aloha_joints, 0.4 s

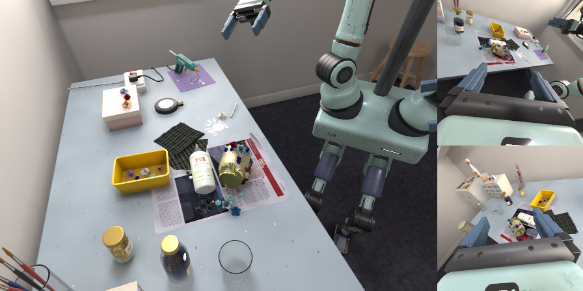R joints 44 -37 -22 119 63 62 99, 176 -434 376, 94 2 -34, -8 -96 -28, 94. L joints -9 -10 -5 112 50 67 95, 276 54 328, 13 -91 -39, -93 -25 28, 94. Torso joints 209. Camera 890 -107 679, -62 -37 -69, -47 88 -5
[-0.165, -0.175, -0.086, 1.960, 0.873, 1.170, 1.650, 1.00, 0.761, -0.654, -0.384, 2.074, 1.096, 1.088, 1.733, 1.00, 0.209]

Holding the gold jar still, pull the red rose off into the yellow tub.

[-0.172, -0.121, -0.080, 1.960, 0.896, 1.128, 1.611, 1.00, 0.746, -0.627, -0.371, 2.079, 1.077, 1.078, 1.684, 1.00, 0.209]
